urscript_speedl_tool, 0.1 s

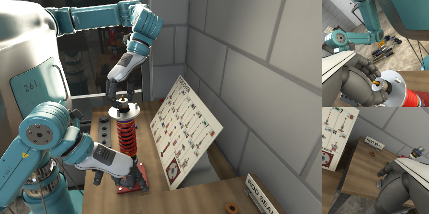R -95 409 328, 2 99 14, 99 0 -16, 72, tips 15 -12 123, 16 105 124, 6 44 74. L -110 295 532, 0 100 1, 58 -1 81, 33, tips 15 -22 124, 24 -70 125, 6 -71 125. Base. Camera 1329, 0 51 86, 100 0 0

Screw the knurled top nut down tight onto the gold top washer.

speedl(in_tool([0.000, 0.000, 0.000, 0.00, 0.00, 0.00]), a=5) # right
rq_move(65) # right
set_thumb([0.000, 0.000, 0.000]) # right
set_index([0.000, 0.000, 0.000]) # right
set_middle([0.000, 0.000, 0.000]) # right
speedl(in_tool([0.000, 0.000, 0.000, 0.02, -0.02, -1.28]), a=5) # left
rq_move(167) # left
set_thumb([0.000, 0.000, 0.000]) # left
set_index([0.000, 0.000, 0.000]) # left
set_middle([0.000, 0.000, 0.000]) # left
set_base([0.000, 0.000, 0.00])
